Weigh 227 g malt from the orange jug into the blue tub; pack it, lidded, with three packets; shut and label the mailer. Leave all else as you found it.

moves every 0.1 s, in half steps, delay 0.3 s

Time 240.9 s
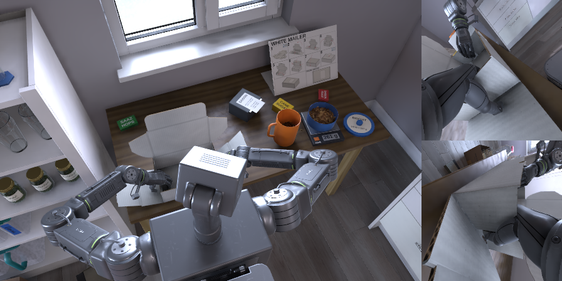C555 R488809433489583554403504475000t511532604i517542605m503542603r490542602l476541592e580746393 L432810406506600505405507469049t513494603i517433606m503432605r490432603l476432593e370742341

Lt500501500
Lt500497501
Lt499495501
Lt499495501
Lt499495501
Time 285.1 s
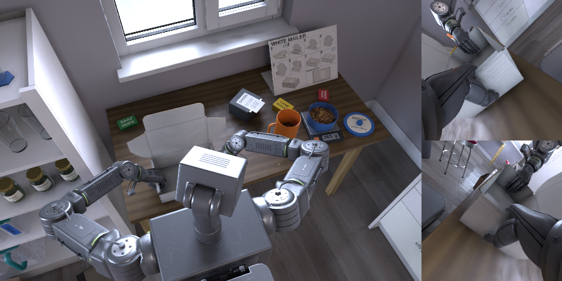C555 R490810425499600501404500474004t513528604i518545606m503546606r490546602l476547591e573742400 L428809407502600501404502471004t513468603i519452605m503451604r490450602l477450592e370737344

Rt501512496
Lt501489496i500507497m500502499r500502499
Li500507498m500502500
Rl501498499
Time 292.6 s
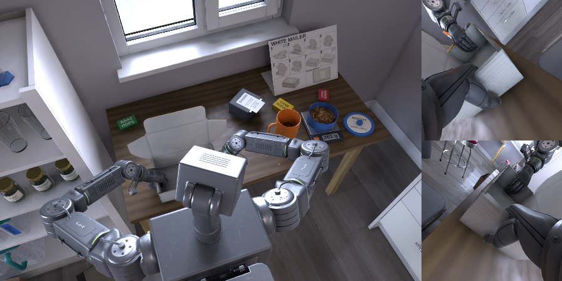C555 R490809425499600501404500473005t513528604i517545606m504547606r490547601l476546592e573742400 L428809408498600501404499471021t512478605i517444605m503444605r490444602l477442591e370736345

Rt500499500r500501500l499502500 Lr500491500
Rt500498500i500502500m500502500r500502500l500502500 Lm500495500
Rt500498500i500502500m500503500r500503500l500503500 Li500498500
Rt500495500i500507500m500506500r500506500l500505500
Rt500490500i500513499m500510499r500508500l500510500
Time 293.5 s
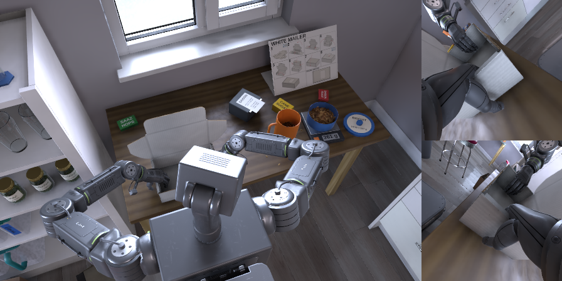C555 R490809425499600501404500473020t513521604i517554606m504554606r490553601l476553592e573742400 L428809408498600501404499471044t512489605i517433605m503432605r490432602l477430591e370736345

hold
hold
hold
hold
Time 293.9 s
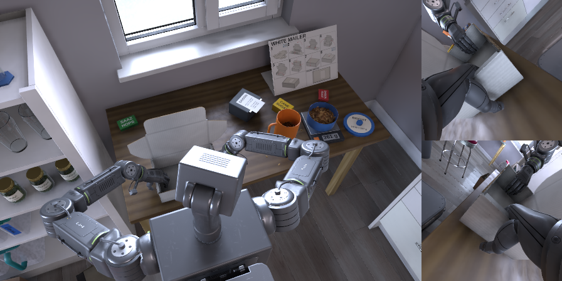C555 R490809425499600501404500473044t513511604i517567606m504567605r490566602l477568592e573742400 L428809408498600501404499471044t512489605i517433605m503432605r490432602l477430591e370736345

R501498497 L499498498
R504478498497500499500 L498476496497498497500
R504452500 L496448495
R504414500 L495406494
R507386497500502500500 L492376493499498498500
R525374493500512500500 L469374472501486497500e460438448
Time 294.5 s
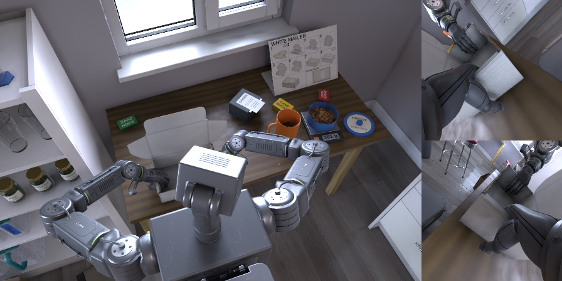C555 R490809425499600501404500473044t513511604i517568605m504568605r490568602l477570591e574742400 L428809408499600501404499471044t512489605i517433605m503432605r490432602l477430591e370736345

R551378492501522502500 L441394448503470497500e450442406
R583400488500538504500 L410426420502452495500e445450362
R610422484501550506500 L392450405502442495500
R627438483499558507500 L384464397504436494500
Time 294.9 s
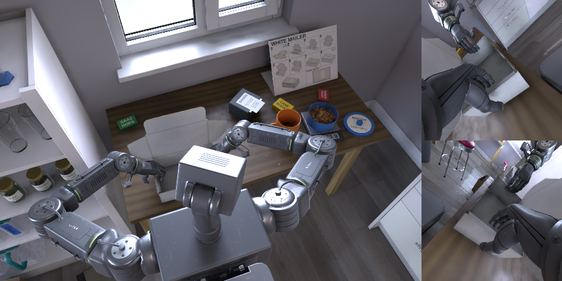C555 R492792425500600500403500475045t513511604i517568605m504568605r490568602l477570591e578735399 L426791406500600500405500468044t512489605i517433605m503432605r490432602l477430591e366728340

R634444484499562507500 L381470396504436494500
R632446485499562507500 L382472398504436494500
R626448486499558507500 L384476402502438495500
R605456489501548506500 L401478416503448497500
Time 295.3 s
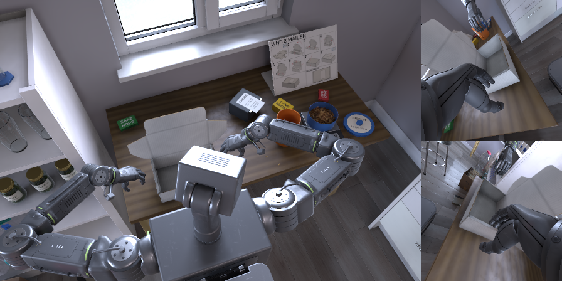C555 R508776424497600501400497502045t513511604i517568605m504568605r490568602l477570591e595724385 L409780392502600503419504441044t512489605i517433605m503432605r490432602l477430591e357720314

R582466491500536504500e527458410 L423484434501460497500
R548482495501522502500e513482448 L455490461501476497500
R523492498 L478496481500488500500
hold
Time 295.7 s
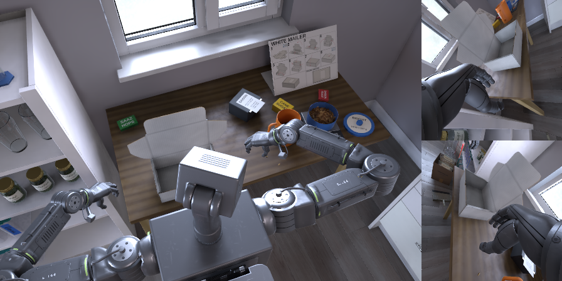C555 R530767421493600503407492536045t513511604i517568605m504568605r490568602l477570591e607711363 L390775376504600507446508416044t512489605i517433605m503432605r490432602l477430591e360715284

R502500499
hold
R499498498500500500500
hold
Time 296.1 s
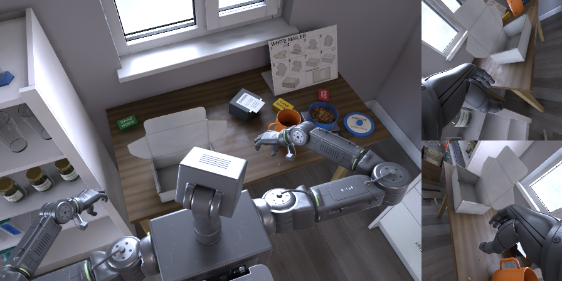C555 R536765421492600504411491545045t513511604i517568605m504568605r490568602l477570591e609709356 L384774371504600508455509411044t512489605i517433605m503432605r490432602l477430591e363713277

hold
hold
hold
R504500498 L499500498
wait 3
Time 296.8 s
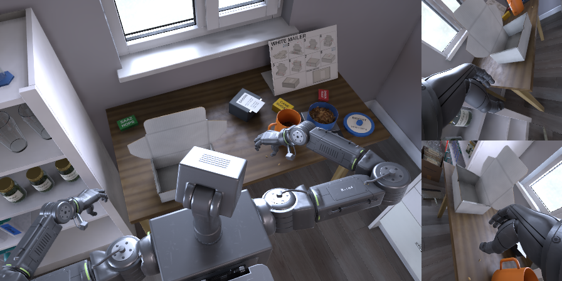C555 R536765421492600504411491545045t513511604i517568605m504568605r490568602l477570591e609709356 L384774371504600508455509411044t512489605i517433605m503432605r490432602l477430591e363713277

hold
B499496504
B497488512
B496479522
B494470532
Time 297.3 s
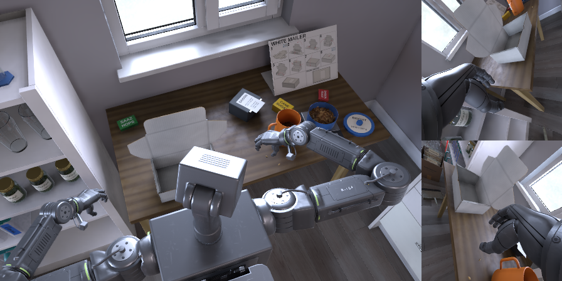C555 R536765421492600504411491545045t513511604i517568605m504568605r490568602l477570591e609709356 L384774371504600508455509411044t512489605i517433605m503432605r490432602l477430591e363713277

B493462541
B492454548
B491447555
B490442561
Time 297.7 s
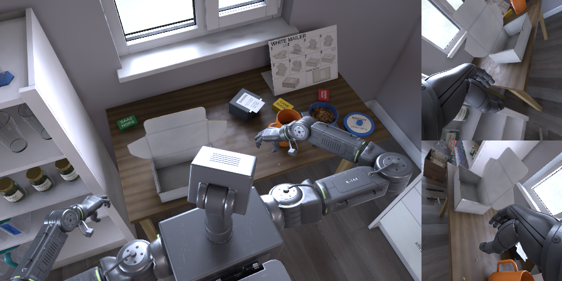C555 R537765425492600504408491538045t513511604i517568605m504568605r490568602l477570591e614709364 L389774364503600508462509408044t512489605i517433605m503432605r490432602l477430591e373713270

B489437566
B489434569
B489432571
B489431572
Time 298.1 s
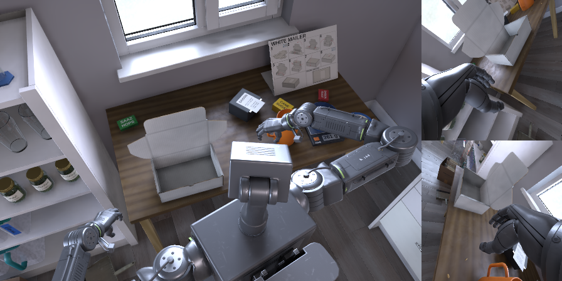C555 R540765436491600502403491522045t513511604i517568605m504568605r490568602l477570591e625709387 L404774350502600508478509403044t512489605i517433605m503432605r490432602l477430591e402713256

B489431572
B490433570
B490436567
B490440563
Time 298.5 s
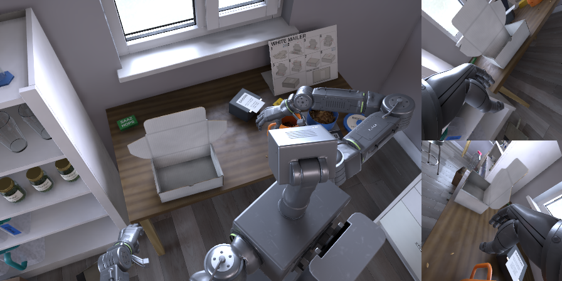C555 R541765450491600500400491500045t513511604i517568605m504568605r490568602l477570591e634709420 L427774337500600509499509400044t512489605i517433605m503432605r490432602l477430591e444713245

B490446557
B491452550
B493459543
B494467535
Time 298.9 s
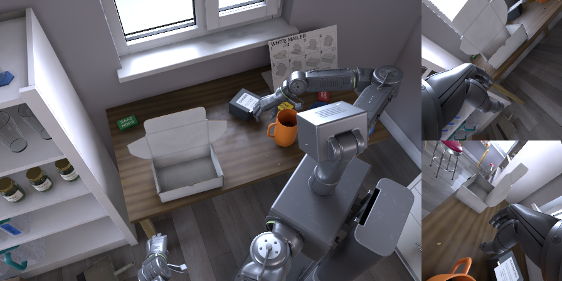C555 R538765463491600498402491481045t513511604i517568605m504568605r490568602l477570591e636709452 L449774330498600508519509402044t512489605i517433605m503432605r490432602l477430591e485713242

B495476526
B497485516
hold
hold
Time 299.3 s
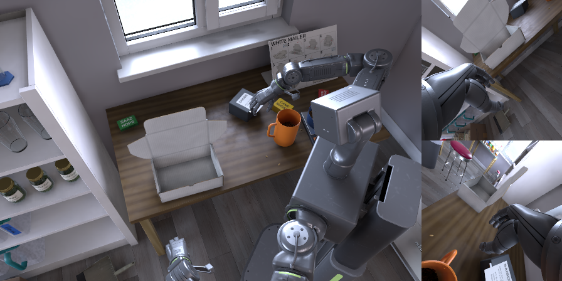C555 R536765470491600497405491469045t513511604i517568605m504568605r490568602l477570591e633709473 L463774328497600508530508405044t512489605i517433605m503432605r490432602l477430591e512713245

hold
hold
hold
hold
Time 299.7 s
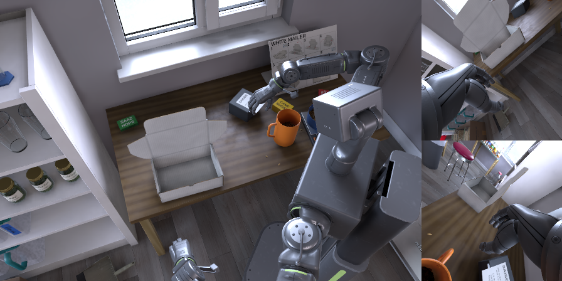C555 R535765471492600497406491468045t513511604i517568605m504568605r490568602l477570591e632709478 L464774327497600508532509406044t512489605i517433605m503432605r490432602l477430591e517713246

hold
Re502508499 L501498497e502508499
R501496497e504516498 Le505516497
Re505526496 L502498499e507528497
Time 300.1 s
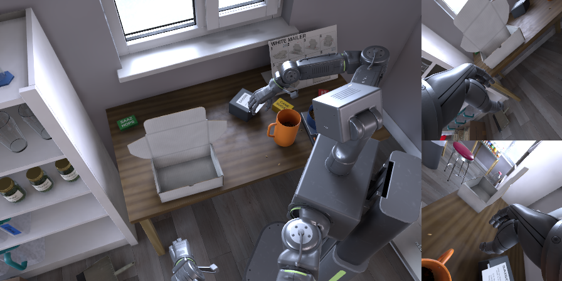C555 R535765471491600497406491468045t513511604i517568605m504568605r490568602l477570591e632709478 L464774327497600508532508406044t512489605i517433605m503432605r490432602l477430591e517713246

Re505534496 Le507534497
Re505542496 Le507542497
Re505544497 Le507544497
R502498499e504544498 Le507544497
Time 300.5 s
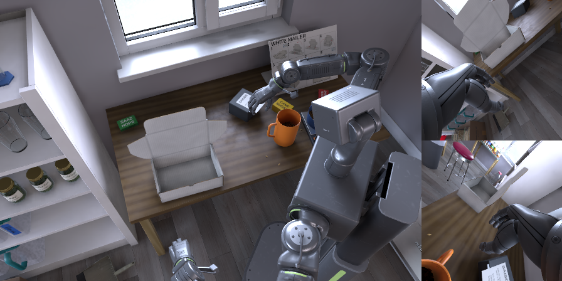C555 R535765471491600497406491468045t513511604i517568605m504568605r490568602l477570591e633711477 L464774327497600508532509406044t512489605i517433605m503432605r490432602l477430591e518715246

Re502540499 Le506540499
R502502499e502538499 L502500499e504536498
Re500532500 L502500499e502530499
Re500522500 Le502522499
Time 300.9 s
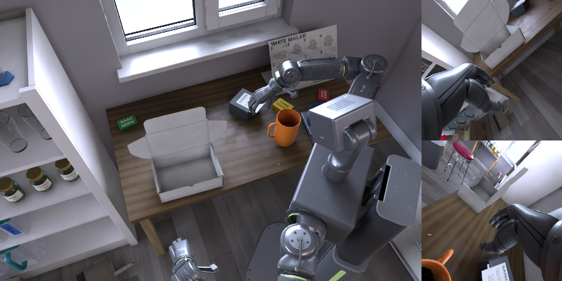C555 R535765471492600497406491468045t513511604i517568605m504568605r490568602l477570591e633718477 L464774327497600508532509406044t512489605i517433605m503432605r490432602l477430591e519723246

hold
hold
hold
R517514517500494500500t500499500i500501500m500502500r499501500l500501500
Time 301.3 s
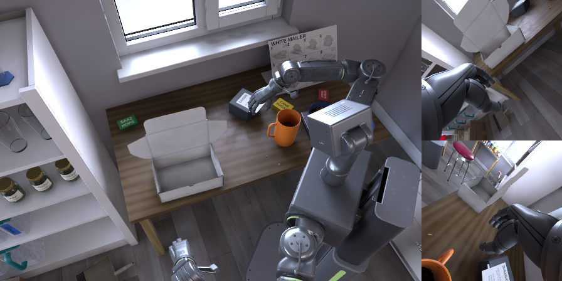C555 R535765471491600497406491468045t513511604i517568605m504568605r490568602l477570591e634724477 L464774327497600508532509406044t512489605i517433605m503432605r490432602l477430591e520728245

R535528537501486497500t500493500i500507500m500507500r499507500l500507500
R555546561503478497500t500488500i500512500m500512500r500512500l499511498
R569558576503472497500t500485500i500515500m500514500r500513500l499512496
R578566587505470496500m500510500r500510500l500507497
R582570590504468494500
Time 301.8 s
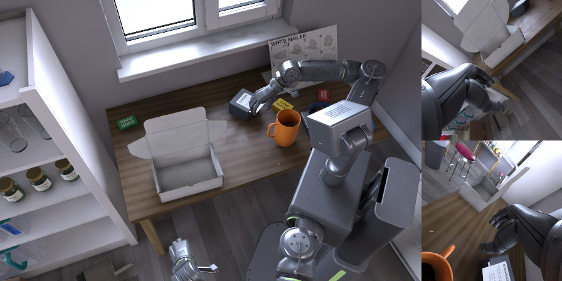C555 R537767474492600497407492465048t513509605i517570605m504570605r489570602l477573591e635724476 L464774327497600508532509406044t512489605i517433605m503432605r490432602l477430591e520729245

R582570590504468494500
R582570590504466494500
R579568589504468494500
R576566584506470493500
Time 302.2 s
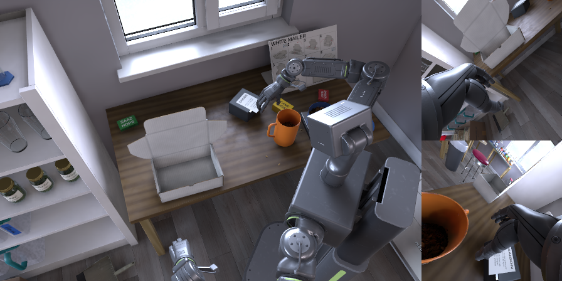C555 R549778488495600498414494449077t513494605i517585605m504584605r489584603l477583588e637724474 L464774327497600508532509406044t512489605i517433605m503432605r490432602l477430591e520729245

R563554570505474496500
R548540551505480496500
R527524529
hold
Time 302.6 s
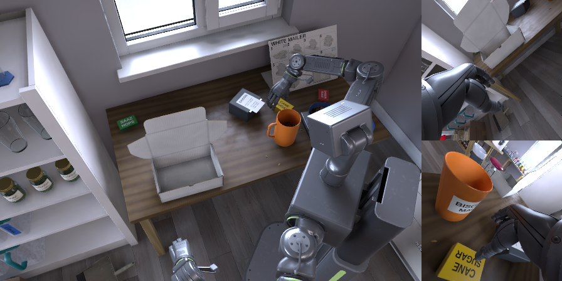C555 R563790503498600498425497434078t513494605i517585605m504584605r489585603l477584588e634726477 L464774327497600508532509406044t512489605i517433605m503432605r490432602l477430591e520729245

R503502503
hold
R502498499
hold
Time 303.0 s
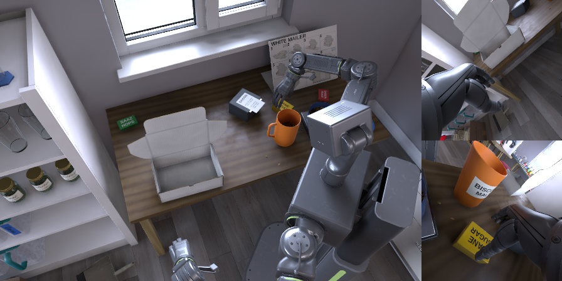C555 R569795510499600500431499428078t513494605i517585605m504584605r489585603l477584588e631728479 L464774327497600508532508406044t512489605i517433605m503432605r490432602l477430591e520729245

R504512500
R506536504
R510554507500502500500
R507558506
R506552504
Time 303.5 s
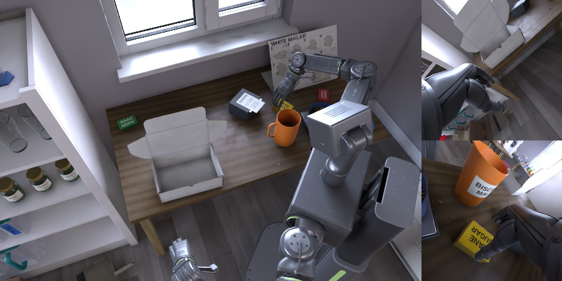C555 R569796510500600500431500428078t513494605i517585605m504584605r489585603l477584588e630728479 L464774327497600508532509406044t512489605i517433605m503432605r490432602l477430591e520729245

R503544501
R504534498
hold
R502506499
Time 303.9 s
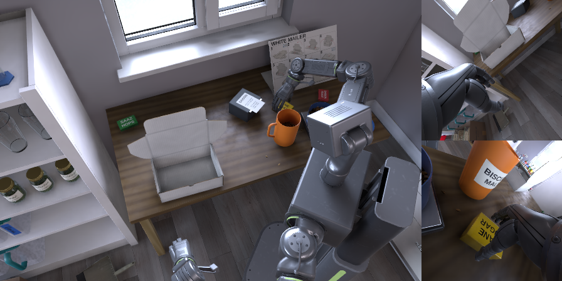C555 R570806512500600500430500428078t513494605i517585605m504584605r489585603l477584588e627729481 L464774327497600508532508406044t512489605i517433605m503432605r490432602l477430591e520729245

hold
hold
hold
Rt500505500i500495500m500495500r500496500l500496502
hold
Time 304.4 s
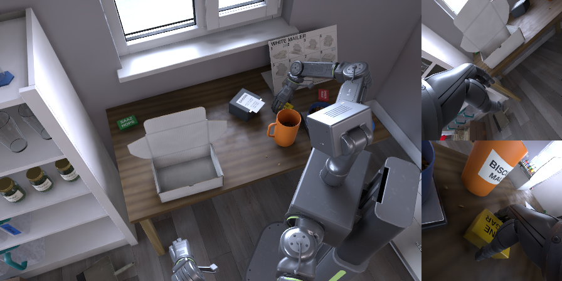C555 R570809512500600500430500428078t513494605i517585605m504584605r489585603l477584588e626730481 L464774327497600508532508406044t512489605i517433605m503432605r490432602l477430591e520729245

Rt500504500m500495500l500496502
Rt500504500i500497500m500495500r500496500l500496502
Rt500504500i500496500m500495500l500496502
Rt500504500i500496500m500495500r500496500l500496502
Rt500504500i500496500m500495500r500496500l500499500
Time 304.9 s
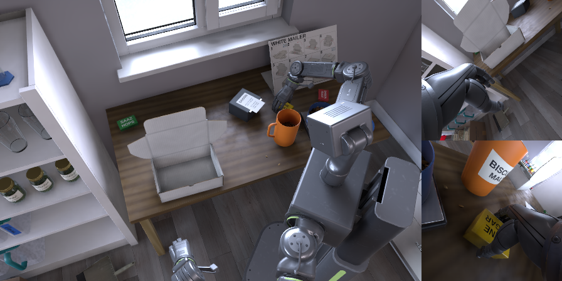C555 R570809512500600500430500428068t513499605i517580606m504579605r489581603l477580590e626730481 L464774327497600508532508406044t512489605i517433605m503432605r490432602l477430591e520729245

Rt500504500i500496500m500495500r500496500l500501500
Rt500499500i500496500m499500500r500496500
Ri500496500m500501500r500496500
Rt500504500i501500500m500499500r500495500l500497501
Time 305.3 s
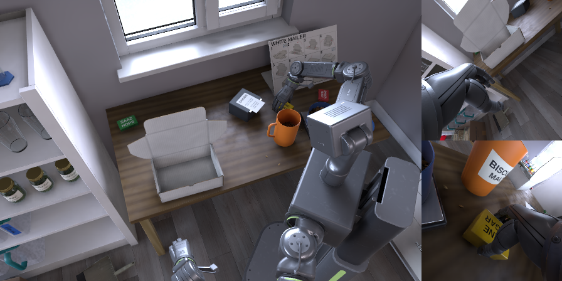C555 R570809512500600500430500428058t513503605i517575606m504574605r489576603l477576591e626730481 L464774327497600508532508406044t512489605i517433605m503432605r490432602l477430591e520729245

Rt500510500i500498500m500497499
Rt500515500i500496500m500496499r500499500
hold
Ri500494500m500496500
Rm500495500
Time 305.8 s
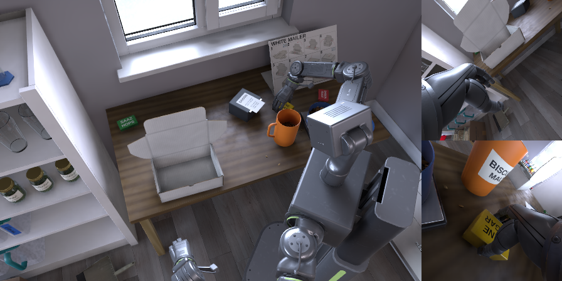C555 R570809512500600500430500428057t513503605i518573605m503573605r489572603l477575592e626730481 L464774327497600508532508406044t512489605i517433605m503432605r490432602l477430591e520729245

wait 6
R502488499
R502470499
R501446497
R501424497
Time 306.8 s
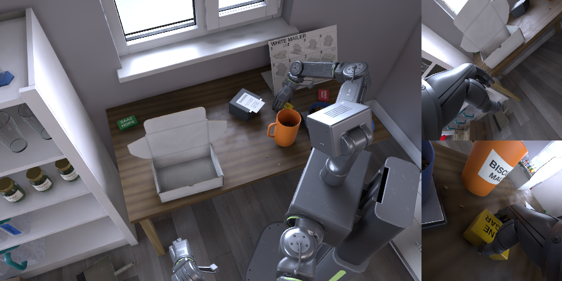C555 R570809512500600500430500428056t513505605i517573605m503573605r489572603l477575592e626730481 L464774327497600508532508406044t512489605i517433605m503432605r490432602l477430591e520729245

R501416497
R501424497e523494487
R501446497
R502470499
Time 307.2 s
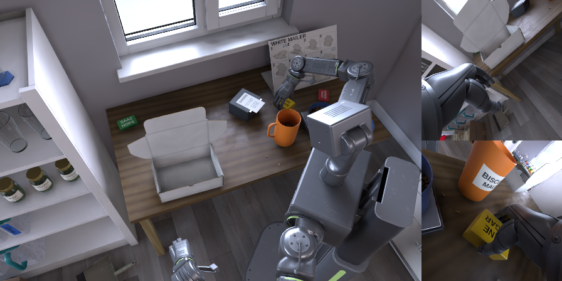C555 R570800512500600500430500428056t513505605i517573605m503573605r489572603l477575592e629729480 L464774328497600508532508406044t512489605i517433605m503432605r490432602l477430591e520729245

R502488499
hold
hold
hold
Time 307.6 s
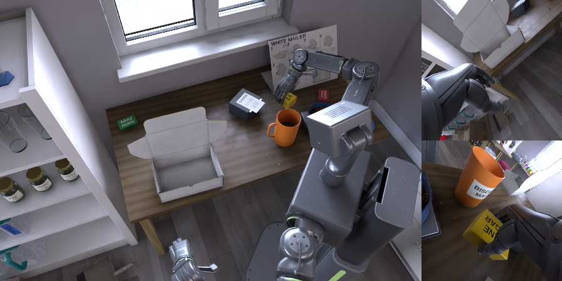C555 R570792512500600500430500428056t513505605i517573605m503573605r489572603l477575592e632728478 L464774327497600508532508406044t512489605i517433605m503432605r490432602l477430591e520729245

Rt498512499
hold
R500498496
hold
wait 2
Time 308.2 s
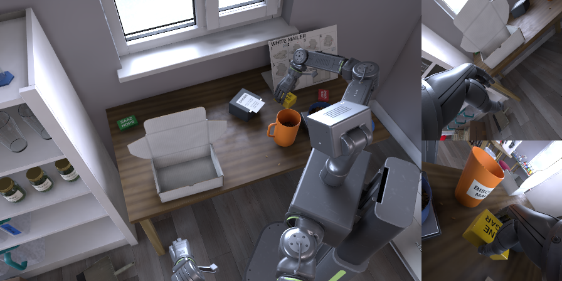C555 R570792512500600500430500428056t512505605i517573605m503573605r489573603l477575592e632728478 L464774327497600508532508406044t512489605i517433605m503432605r490432602l477430591e520729245

hold
Rt500512500 B499494503
B498487507
B498486507
hold
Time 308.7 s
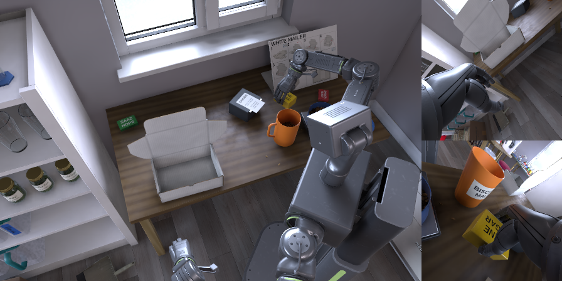C555 R570792511500600500430500428056t512505604i517573605m503573605r489573603l477575592e632728478 L464774327497600508532508406044t512489605i517433605m503432605r490432602l477430591e520729245

hold
hold
hold
Rt501513500
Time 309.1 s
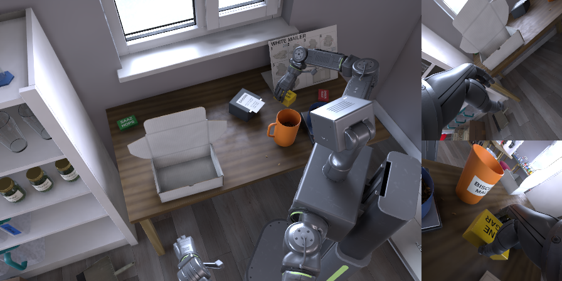C555 R571793516500600500431499427056t512504605i517573605m503573605r489573603l477575592e632728483 L468774330497600508534508406044t512489605i517433605m503432605r490432602l477430591e524729248

R503500503
hold
hold
hold
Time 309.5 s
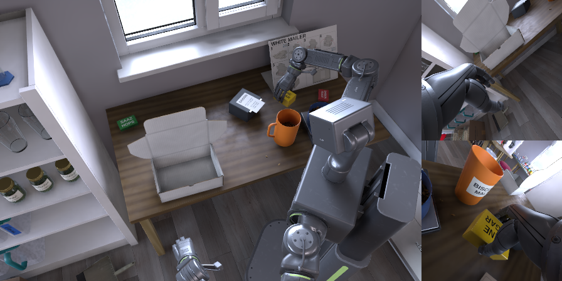C555 R570792514500600500431500427056t512505605i517573605m503573605r489573603l477575592e632728482 L467774329497600508534509406044t512489605i517433605m503432605r490432602l477430591e524729248

R480476485508508503500
R456454472516518506500
R428430450521526508500
R411418431522530510500
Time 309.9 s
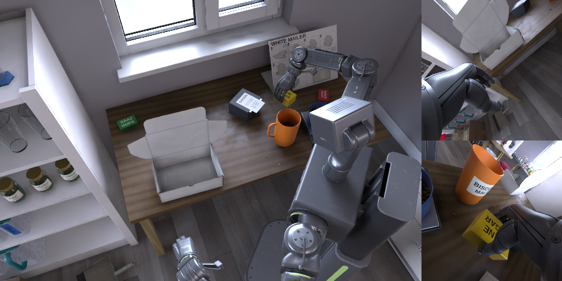C555 R570792515500600500431500427056t513505605i517573605m503573605r489573603l477575592e632728482 L467774329497600508534508406044t512489605i517433605m503432605r490432602l477430591e524729248

R403420410518528511500
R403428395511524510500
R408442382501518511500
R411454376493512510500
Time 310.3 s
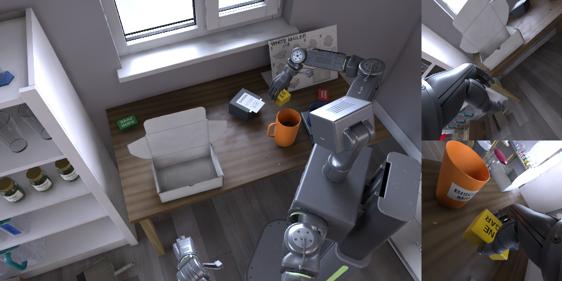C555 R560783508497599511423505437055t513505605i517573605m503573605r489573603l477575592e637725479 L467774329497600508534508406044t512489605i517433605m503432605r490432602l477430591e524729248

R415468370486506509500
R418476366481502507500
R419486363478498504500
R419492363477498502500
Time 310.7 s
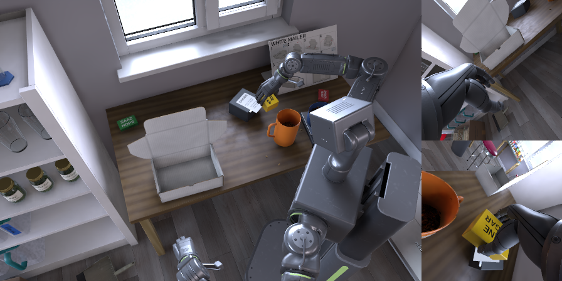C555 R544772490494599515415503447055t513505605i517573605m503573605r489573603l477575592e636724480 L467774329497600508534508406044t512489605i517433605m503432605r490432602l477430591e524729248

R415498365474496501500
R412502367474496501500
R406506369475498498500e362542535
R402508374477498498500e350546523
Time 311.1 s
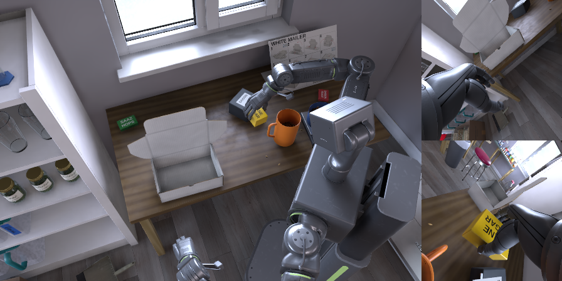C555 R529769467492600504415496448055t513505605i517573605m503573605r489573603l477575592e625728486 L467774329497600508534508406044t512489605i517433605m503432605r490432602l477430591e524729248

R394512382481500498500t499512500i499494500m501496500r501498499e340542511
R387514389485504496500e332542494
R378516398489508496500e329538478
R369516409494510496500e333532463
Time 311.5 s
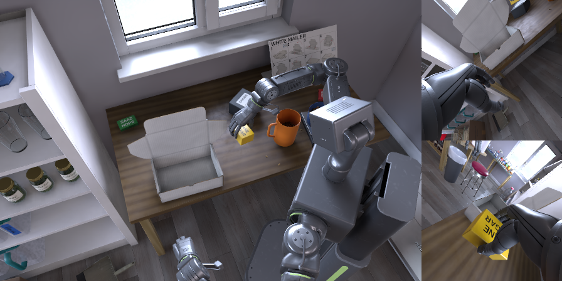C555 R513770445493599490416489448056t513505605i517573605m503573605r489573603l477575592e603735493 L467774329497600508534508406044t512489605i517433605m503432605r490432602l477430591e524729248

R362520421500514496500e337524448
R357520434505518496500e344516434
R350520448511522495500e352504423
R347518461515524495500e359494411
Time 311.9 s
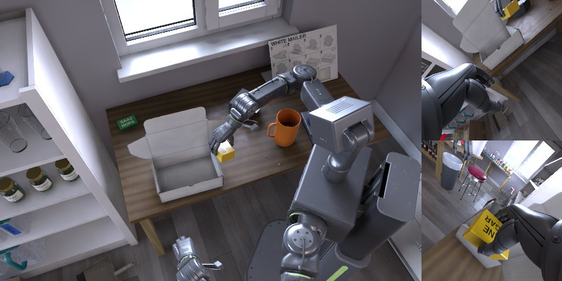C555 R493773427496598483414488451056t513504605i517573605m504573606r490572602l477575592e574742490 L467774329497600508534508406044t512489605i517433605m503432605r490432602l477430591e524729248

R345518471518526496500e370488401
R351520479520528495500e381484392
R377536487519524498500e408494402
R413556492517518499500
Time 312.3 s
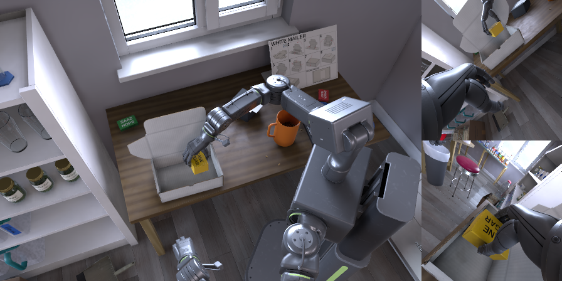C555 R468777417498599488408494461056t513505605i517573605m504573606r490572602l477575592e548743478 L467774329497600508534508406044t512489605i517433605m503432605r490432602l477430591e524729248

R451576499
R479590503
R495594504
R503590505
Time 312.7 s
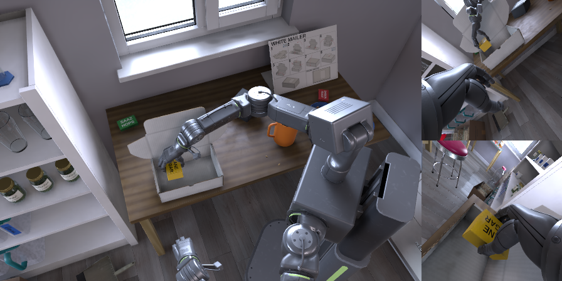C555 R445783414500600498404500473056t513505605i517573605m504573606r490572602l477575592e531742461 L467774329497600508534509406044t512489605i517433605m503432605r490432602l477430591e524729248

R503574503
R503556501
R503542501
R503534501
